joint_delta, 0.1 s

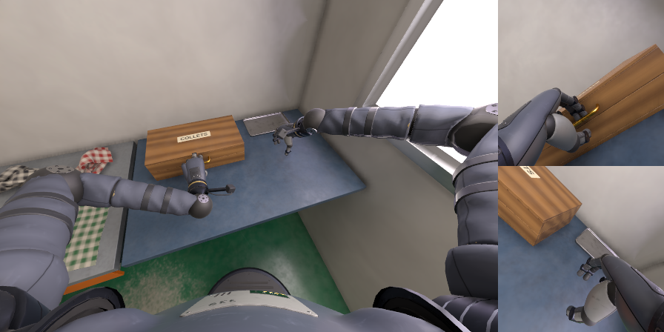R joints 96 37 -117 91 69 -36 43, 623 -140 94, 0 0 -100, 90 44 0, 57, tips 15 11 124, 24 83 125, 6 83 125, -10 41 66, -21 39 59. L joints 68 39 -116 114 -21 -101 119, 546 196 69, 68 22 -70, -67 -22 -71, 19, tips 15 -30 124, 24 -63 125, 6 -65 125, -10 -40 66, -21 -39 59. Torso joints 688. Base. Head 0 52. Camera 125 0 593, 62 0 -78, 0 -100 0

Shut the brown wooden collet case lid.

R500500500500500500500499t500500500i500500500m500500500r500500500l501500500 L503502503510501495494502t500500500i500500500m500495501r500500500l500500500
